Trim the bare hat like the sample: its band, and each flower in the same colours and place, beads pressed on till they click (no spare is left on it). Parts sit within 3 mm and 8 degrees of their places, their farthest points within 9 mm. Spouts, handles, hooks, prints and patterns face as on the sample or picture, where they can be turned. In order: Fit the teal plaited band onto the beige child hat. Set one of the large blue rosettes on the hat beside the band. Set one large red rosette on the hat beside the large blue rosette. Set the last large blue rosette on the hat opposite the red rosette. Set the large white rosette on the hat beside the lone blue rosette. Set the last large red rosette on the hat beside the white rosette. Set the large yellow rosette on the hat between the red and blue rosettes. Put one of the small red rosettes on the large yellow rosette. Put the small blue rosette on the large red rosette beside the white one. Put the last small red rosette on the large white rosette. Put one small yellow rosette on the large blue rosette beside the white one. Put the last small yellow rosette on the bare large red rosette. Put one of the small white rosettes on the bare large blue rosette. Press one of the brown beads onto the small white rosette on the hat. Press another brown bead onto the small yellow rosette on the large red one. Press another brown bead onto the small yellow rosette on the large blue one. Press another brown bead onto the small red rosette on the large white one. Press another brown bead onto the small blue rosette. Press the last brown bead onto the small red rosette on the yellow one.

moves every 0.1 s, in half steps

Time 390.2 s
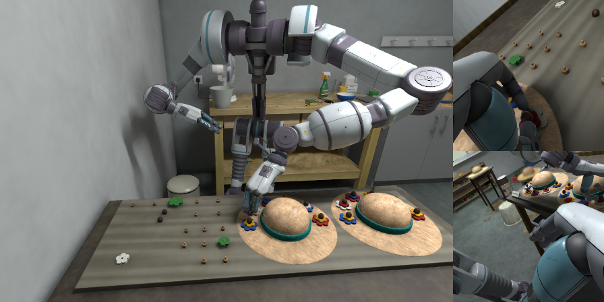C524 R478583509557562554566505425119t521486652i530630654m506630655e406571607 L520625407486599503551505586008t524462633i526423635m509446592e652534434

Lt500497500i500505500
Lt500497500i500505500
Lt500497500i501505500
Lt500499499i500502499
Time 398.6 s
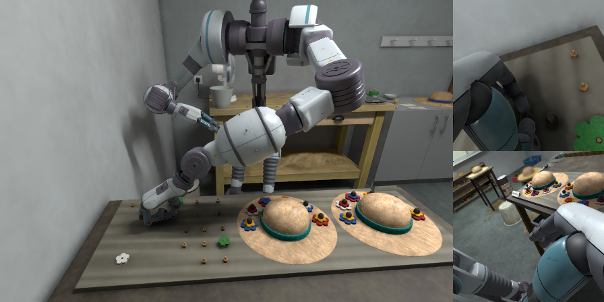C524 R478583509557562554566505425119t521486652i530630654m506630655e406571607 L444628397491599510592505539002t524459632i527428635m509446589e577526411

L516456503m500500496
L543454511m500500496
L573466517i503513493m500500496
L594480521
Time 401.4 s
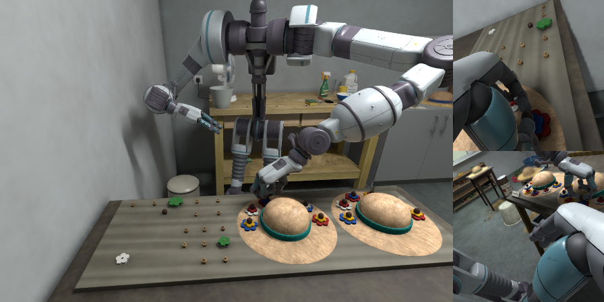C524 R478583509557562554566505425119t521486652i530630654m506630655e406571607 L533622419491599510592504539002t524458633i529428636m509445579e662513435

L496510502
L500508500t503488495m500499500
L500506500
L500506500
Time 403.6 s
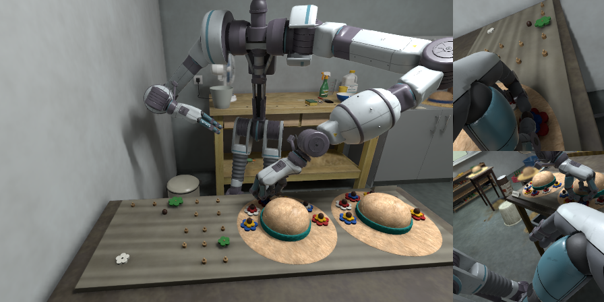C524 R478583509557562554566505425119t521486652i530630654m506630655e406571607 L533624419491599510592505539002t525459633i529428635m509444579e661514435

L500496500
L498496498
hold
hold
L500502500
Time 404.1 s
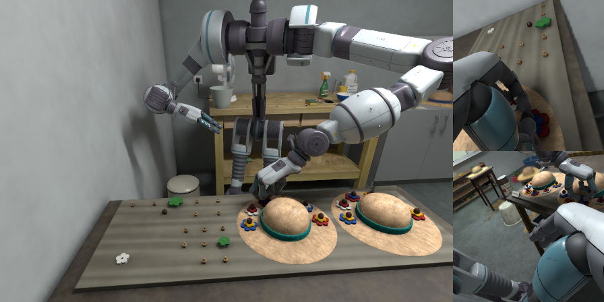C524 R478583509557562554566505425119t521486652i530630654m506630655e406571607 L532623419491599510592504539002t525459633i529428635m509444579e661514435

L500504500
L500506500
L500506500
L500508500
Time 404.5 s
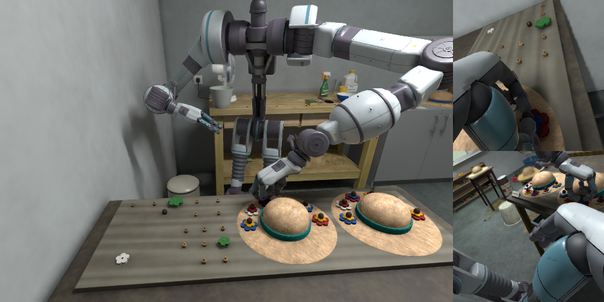C524 R478583509557562554566505425119t521486652i530630654m506630655e406571607 L532624419491599510592505539002t525459633i529428635m509444579e661514435

hold
hold
L500502500
L502496500
hold
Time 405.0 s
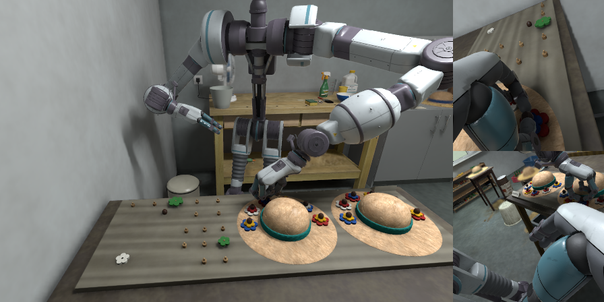C524 R478583509557562554566505425119t521486652i530630654m506630655e406571607 L533623419491599510592504539002t525459633i529428635m509444579e661514435

L502496500
L500500500
L500502500
L500504500
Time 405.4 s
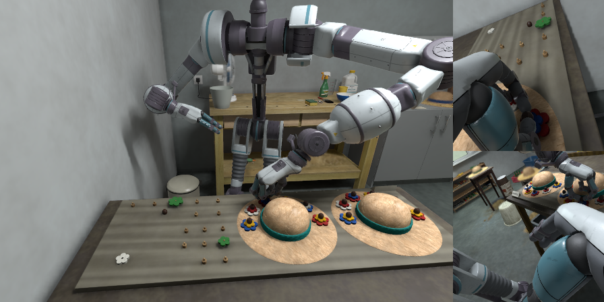C524 R478583509557562554566505425119t521486652i530630654m506630655e406571607 L533623419491599510592505539002t525459633i529428635m509444579e661514435

L500506500
L500506500
L500506500
hold
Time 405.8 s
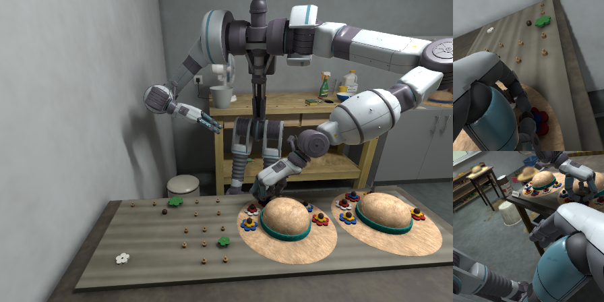C524 R478583509557562554566505425119t521486652i530630654m506630655e406571607 L533624419491599510592505539002t525459633i529428635m509444579e661515435

hold
hold
hold
L500506500
L500514500t503487495
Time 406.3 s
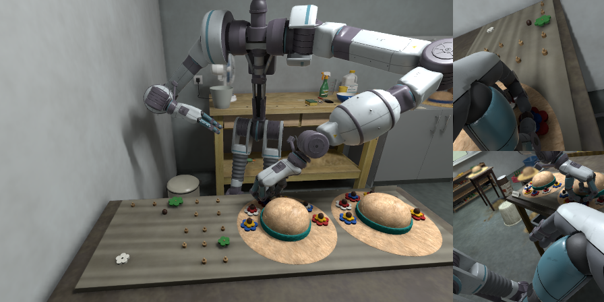C524 R478583509557562554566505425119t521486652i530630654m506630655e406571607 L533625419491599510592505539002t525459633i529428635m509444579e661515435

L500520500e491504493
L502520500e492504495
L502526500e492512497
L500528500t500487494e494516498
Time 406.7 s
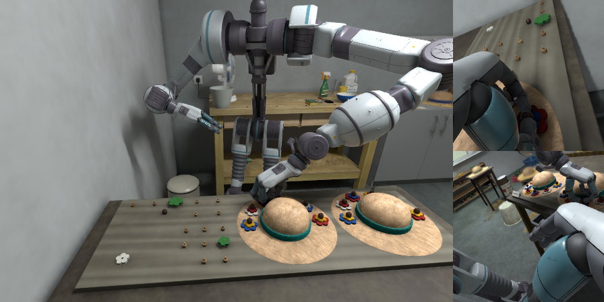C524 R478583510557562554566505425119t521486652i530630654m506630655e406571607 L533626419490599510592505539003t526460632i529429634m509444579e660515435

L502528500e494516498
L502524500e496514500
L502514500e500508500
L502502500e502500500
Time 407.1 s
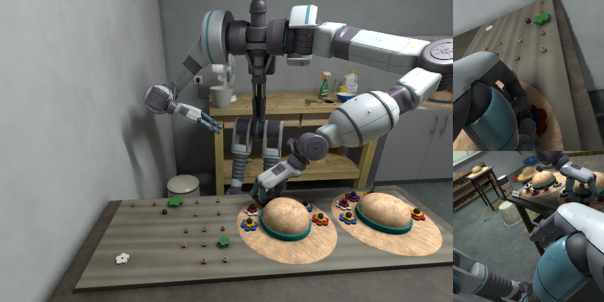C524 R478584510557562554566505425119t521486652i530630654m506630655e407571607 L533627419491599510592505539003t526460631i529429634m509444579e660515434

L502496500e502496502
L500492500e502494502
L500492500500500500500e502496502
hold
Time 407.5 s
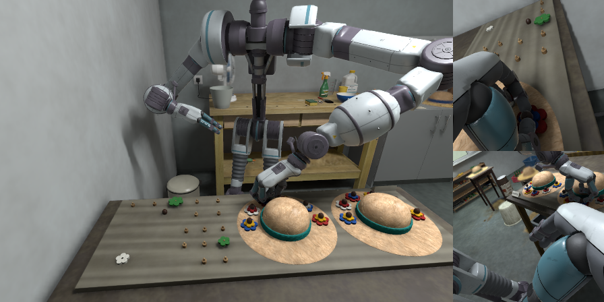C524 R478583509557562554566505425119t521486652i530630654m506630655e406571607 L533625419491599510592504539003t525459632i529428635m509444579e660515435

hold
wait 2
Lt501490496i501510495
Lt500497499i500504499
Lt500501500i500499500
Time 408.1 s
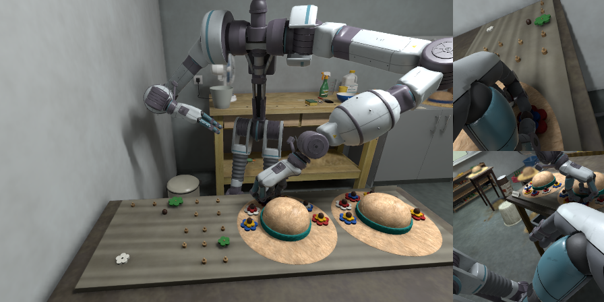C524 R478583509557562554566505425119t521486652i530630654m506630655e406571607 L533625419491599510592504539003t525460633i528428636m509444579e660515435

hold
Lt500501500
Li500499500
Lt500503500i500497500
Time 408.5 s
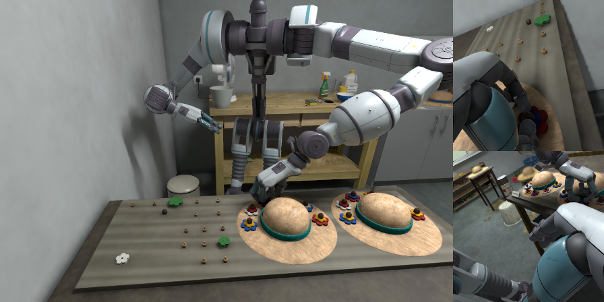C524 R478583509557562554566505425119t521486652i530630654m506630655e406571607 L533625419491599510592504539006t525461633i529426636m509444579e660514435

Lt500508501i499491499m500501504
Lt500506500i498492500m500502508
Lt500503500i498495500m500502509
L500498500t500499500m500501509
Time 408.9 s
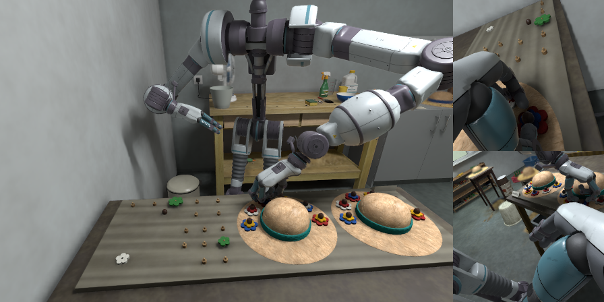C524 R478583509557562554566505425119t521486652i530630654m506630655e406571607 L533625419491599510592504539014t525467633i527418635m509446587e660514435

L500480500i499500500m500500506
L494464498500502500500m500499504
L466460494500508500500
L431472489500516500500
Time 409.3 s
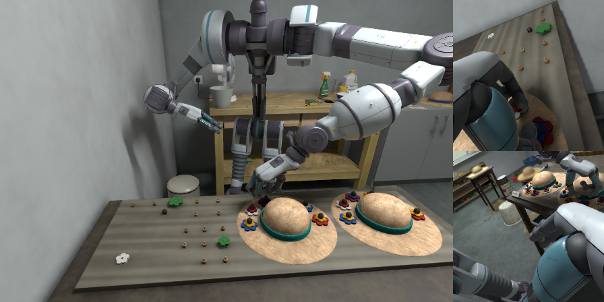C524 R478583510557562554566505425119t521486652i530630654m506630655e406571607 L529619418491599510593505536014t524466633i526419635m509445592e660511433

L400484481500520500500e400474427
L388494478502522498500
L384498478500522498500m500500501
L386500478500520500500
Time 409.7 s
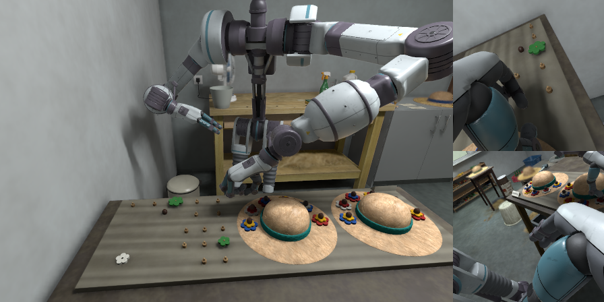C524 R478583509557562554566505425119t521486652i530630654m506630655e406571607 L506618414494599512598504521014t524466633i526419635m509445593e637505418

L386500478500520500500e370482449
L386496478500522500500e379498461
L384498480500522500500e390520472
L386502480500522502500e400538481
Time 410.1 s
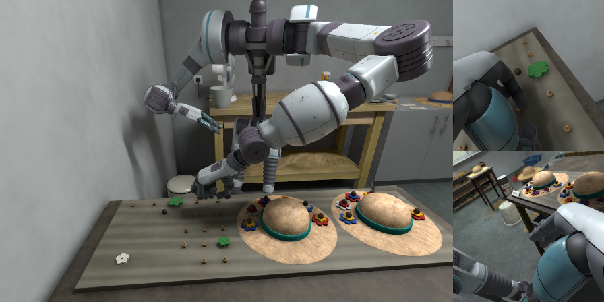C524 R478583509557562554566505425119t521486652i530630654m506630655e406571607 L483618410496599513600503506013t524466633i526419635m509445593e612505410

L384500478498520502500
L386502478498520502500
L386510480500522500500e398564503
L390518480500522500500e394562510
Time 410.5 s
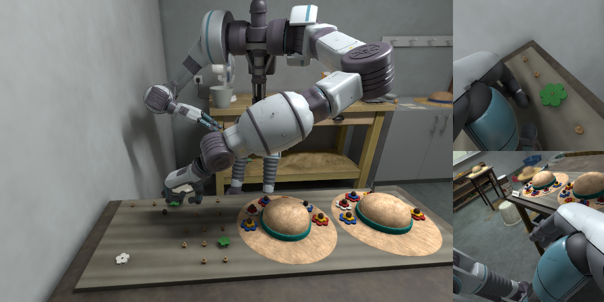C524 R478583509557562554566505425119t521486652i530630654m506630655e406571607 L460619406498599514599503491013t524466633i526419635m509445593e591516408

L407528485498518502500e405558515
L431538489498512502500e427554517
L466530494498506502500
hold
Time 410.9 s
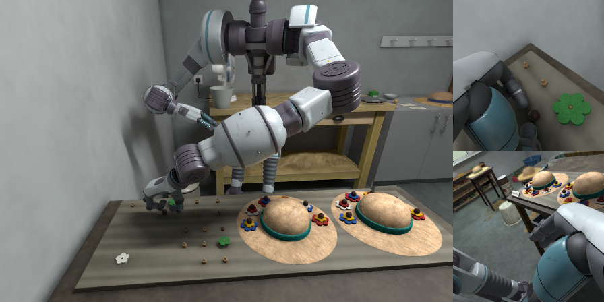C524 R478583509557562554566505425119t521486652i530630654m506630655e406571607 L448625404499599514598504483013t524466633i526419635m509445593e575527411

hold
hold
hold
hold
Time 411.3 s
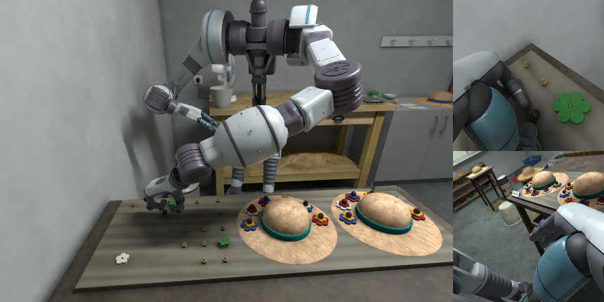C524 R478583509557562554566505425119t521486652i530630654m506630655e406571607 L448624404498599514598504483013t524466633i526419635m509445593e576527411

L498500498
L498502498
hold
hold
hold
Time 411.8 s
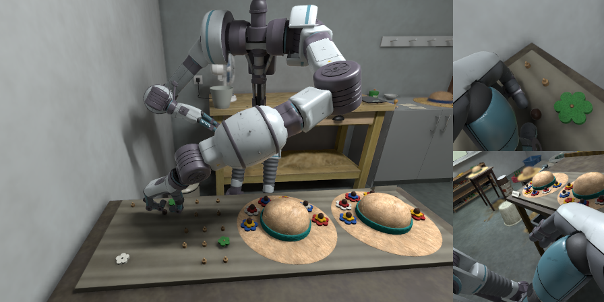C524 R478583509557562554566505425119t521486652i530630654m506630655e406571607 L448624404498599514598504483013t524466633i526419635m509445593e575527411

L495500508
L489500515
L487504517
L489508513
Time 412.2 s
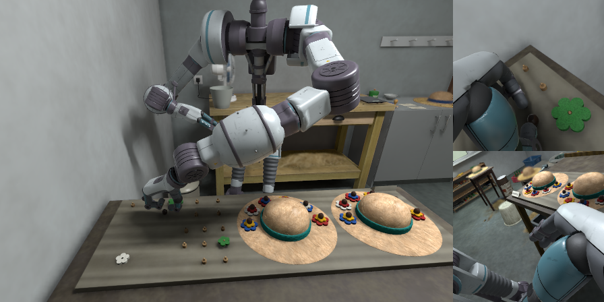C524 R478583509557562554566505425119t521486652i530630654m506630655e406571607 L446625406498599514598504483013t524466633i526419635m509445593e574527412

L493516509
L498520502
L500522500
L500520500
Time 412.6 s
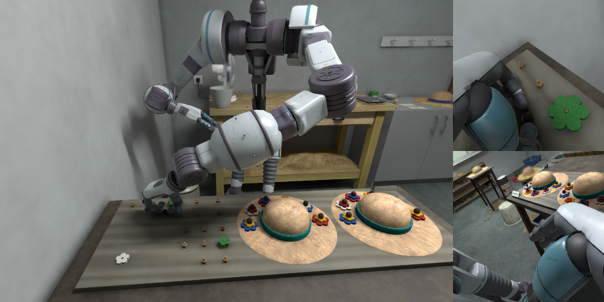C524 R478583509557562554566505425119t521486652i530630654m506630655e406571607 L445629407498599514598504483013t524466633i526419635m509445593e573530412

L500512500
hold
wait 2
Lt500498500i500502500
Lt500495500i501505500
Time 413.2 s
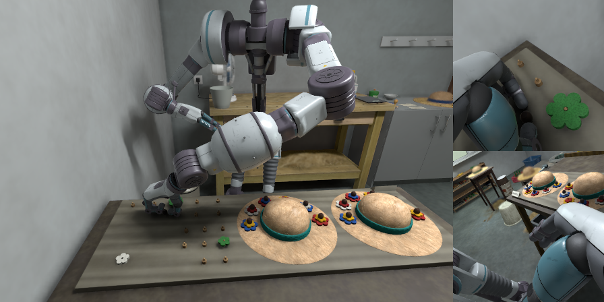C524 R478583509557562554566505425119t521486652i530630654m506630655e406571607 L445630407498599514598504483013t524466633i526419635m509445593e573531413

hold
Li501505500
Li500505500
Li500505500
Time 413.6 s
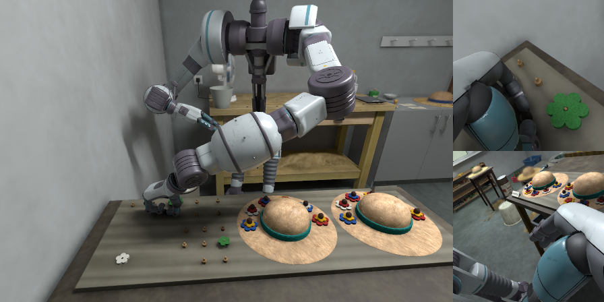C524 R478583509557562554566505425119t521486652i530630654m506630655e406571607 L445630407498599514598504483006t525461633i527424635m509445593e573531413

Lt499498500i500505500
Lt500497498i501503498m500500498
Lt501492496i502507496m500501496
Lt502487494i502511493
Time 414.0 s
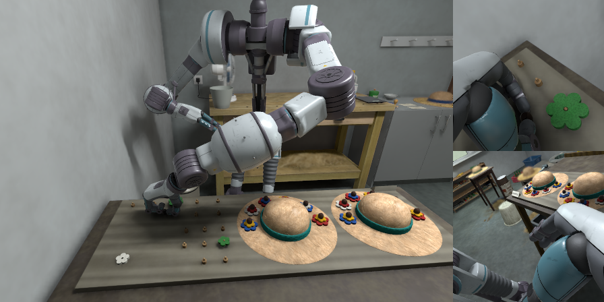C524 R478583509557562554566505425119t521486652i530630654m506630655e406571607 L445630407498599514598504483003t524460633i527428635m509445591e573531413

L500498500t502488495m500500496
L500480500t502487495i502512494m500500496e500480494
L504460500m500500496e507464487
L520440501i502513494m500500496
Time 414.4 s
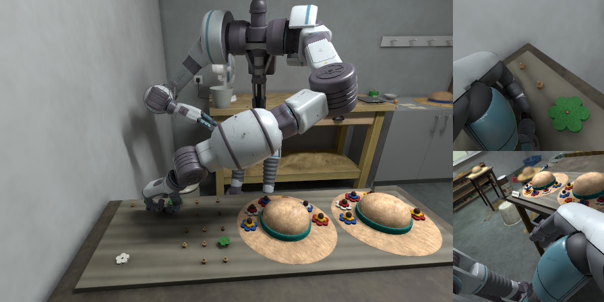C524 R478583509557562554566505425119t521486652i530630654m506630655e406571607 L445627407498599514598504483002t524459633i527428635m509446587e573527412

L545442507m500500496
L575452509
L601472511t503486494m500500496e596464491
L615492514502502498500e606474496
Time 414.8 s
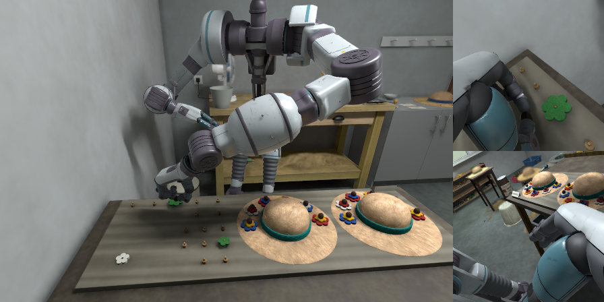C524 R478583509557562554566505425119t521486652i530630654m506630655e407571607 L456617408498599513598504483002t523459633i527428635m509446582e588519409

L617494512e607480504
L615500514m500499498e609488510
L615498514e609486516
L617502514e608490522
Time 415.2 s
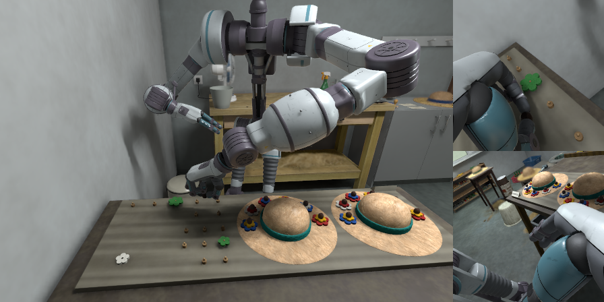C524 R478583509557562554565505425119t521486652i530630654m506630655e406571607 L482616411498599513598504482002t523459633i527428635m509445579e610515410

L617500512e606490528
L615500512e605490532
L615502514e603492537
L615502514e603492543
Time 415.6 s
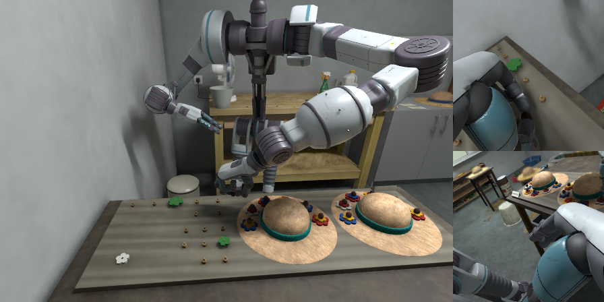C524 R478583509557562554565505425119t521486652i530630654m506630655e407571607 L506616413498599513598504482002t523459633i527428635m509445579e632513417

L615498512e602492549
L615500512e598492553
L615504512e594492555
L613508512e589494560
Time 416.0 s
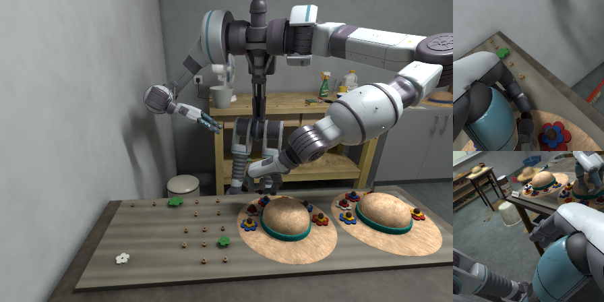C524 R478583509557562554565505425119t521486652i530630654m506630655e407571607 L530616416498599513598504482002t523459633i527428635m509445579e652511428

L609514512e581496560
L593524509e562500550
L571534507e541506535
L538526503
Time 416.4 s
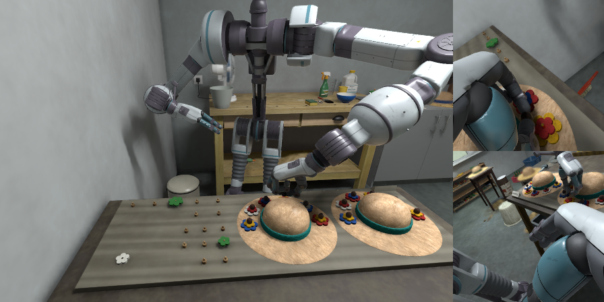C524 R478583510557562554566505425119t521486652i530630654m506630655e407571607 L548620418499599513598504482002t523459633i527428635m509445579e665511438

L512508499500500500500
hold
hold
hold
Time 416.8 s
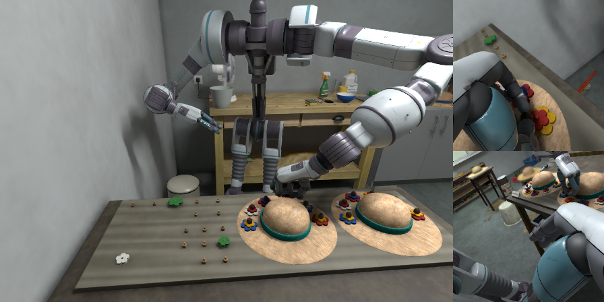C524 R478583509557562554566505425119t521486652i530630654m506630655e406571607 L551622418499599513598504482002t523459633i527428635m509445579e666512439

hold
hold
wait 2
L499498508
L499498516
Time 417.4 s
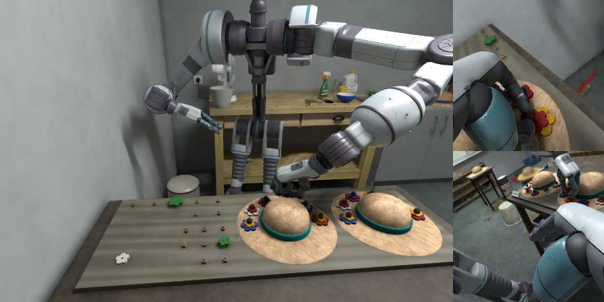C524 R478583509557562554566505425119t521486652i530630654m506630655e406571607 L550622419499599513598504482002t523459633i527428635m509445579e666512439

L499502518
L499506514
L499508508
L498508502
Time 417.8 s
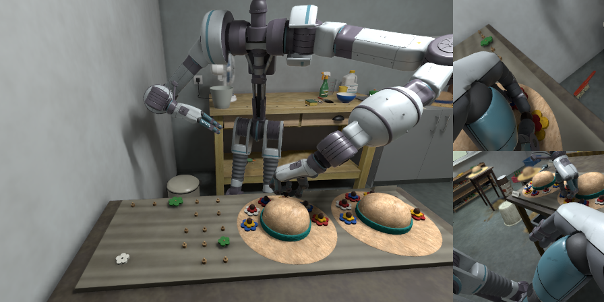C524 R478583509557562554566505425119t521486652i530630654m506630655e406571607 L550623421499599513598504482002t523459633i527428635m509445579e667512440

L498508498
L498508498
L500506500
L502506500t504486494m500499500
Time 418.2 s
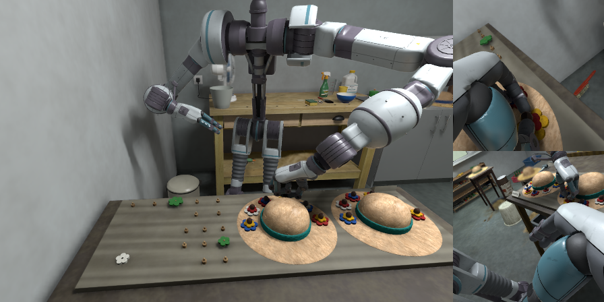C524 R478583509557562554566505425119t521486652i530630654m506630655e406571607 L550624421499599513598504482002t523459633i527428635m509445579e666513439

hold
Lt504488495i502511495
Lt503492497i501507497
Lt503494498i501505498
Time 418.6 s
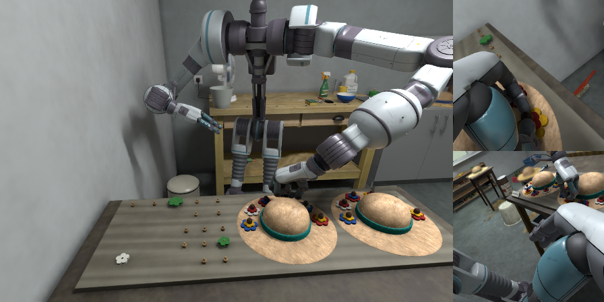C524 R478583509557562554566505425119t521486652i530630654m506630655e406571607 L550625421499599513598504482003t524459633i527428635m509444579e666513439

hold
L500506500i501505497
L500512500t502493497i501506497
L500518500
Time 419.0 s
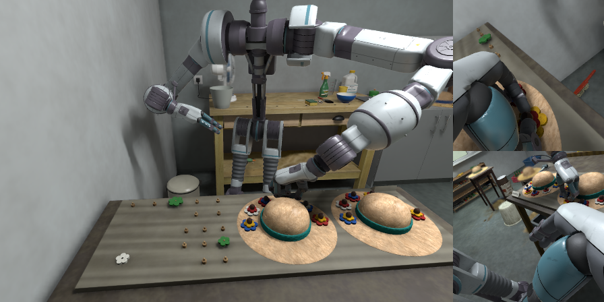C524 R478583509557562554566505425119t521486652i530630654m506630655e406571607 L550626421499599513598504482003t526460633i527428635m509444579e666514439

L500520500t501491497i501508497
L500524502t501490496i502509496
L500526502t501488496i502510496
Lt499487496i502512495
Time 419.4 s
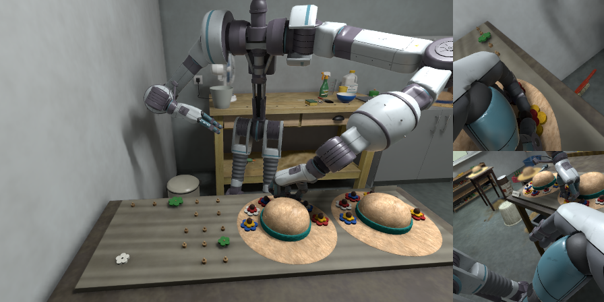C524 R478583510557562554566505425119t521486652i530630654m506630655e407571607 L550627421499599513598504483004t526460631i527428634m509444579e665514439

Lt500486496i502513494
L500512502t500485496i502514494e498498496
L500502500
L500496500
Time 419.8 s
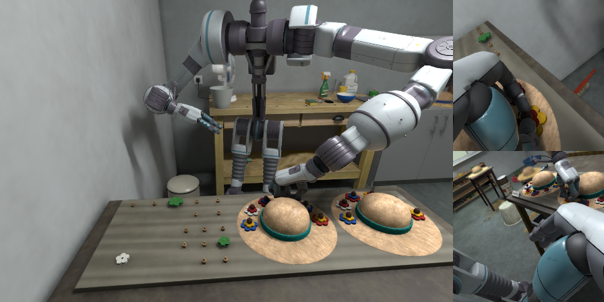C524 R478583509557562554566505425119t521486652i530630654m506630655e407571607 L550627421499599513598503483003t525460632i527428635m509444579e665513439

L500492500
L500492500
hold
hold
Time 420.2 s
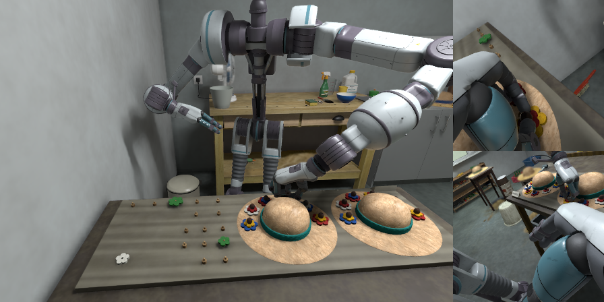C524 R478583509557562554566505425119t521486652i530630654m506630655e406571607 L550625421499599513598504482003t525459633i527428636m509444579e666513439

hold
Lt501489495i502511494
Lt501496498i501504498
Lt500501500i500499500
hold
Lt500501500i500499500
Lt500501500
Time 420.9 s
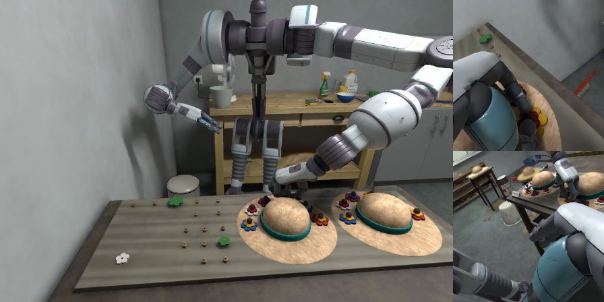C524 R478583509557562554566505425119t521486652i530630654m506630655e406571607 L550625421499599513598504482005t525461634i527427636m509444579e666513439

Lt500503500i499497500
Lt500507501i499491499m500501504
Lt500509500i499489499m500502508
Lt500510500i499489499m500502509
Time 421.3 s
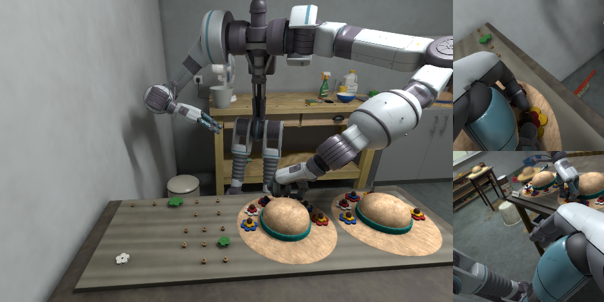C524 R478583509557562554566505425119t521486652i530630654m506630655e406571607 L550625421499599513598504482012t524465634i526421636m509445581e666513439

Li499492500m500501509
Lt499503500m500500506
L500498500m500499504
L500482500t500499500
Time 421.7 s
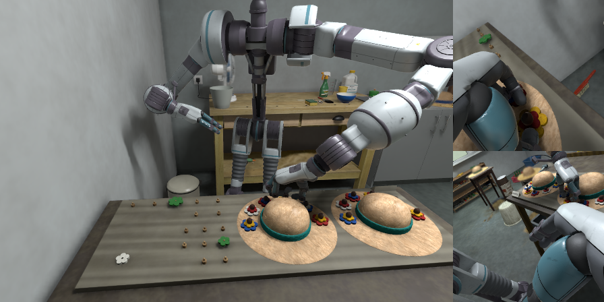C524 R478583509557562554566505425119t521486652i530630654m506630655e406571607 L550625421499599513598504482024t524473634i525411635m509446591e666513439

L500460500m500500501
L500430500
L500410500500498500500e525458516
L504396496500488500500e532452526
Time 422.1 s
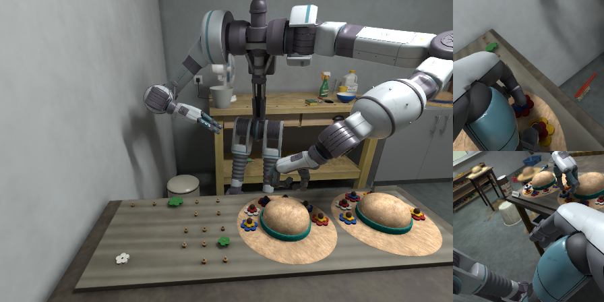C524 R478583509557562554566505425119t521486652i530630654m506630655e406571607 L550613421499599513598504483023t524472634i525411635m509446592e670508442

L509394489502476500500e541452537
L526402472502468500500
L543416453500464500500
L559438434500464500500
